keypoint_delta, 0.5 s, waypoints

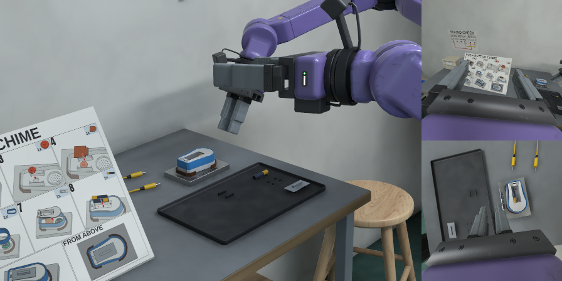R 17 561 1470, -37 86 -35, -70 0 72, 19. L 32 259 875, -85 8 52, 53 17 83, 94. Base. Camera 684, -2 37 93, 100 4 0

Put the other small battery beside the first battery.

R565565482522514520522514520 L499501499500500501500500501 B500500500
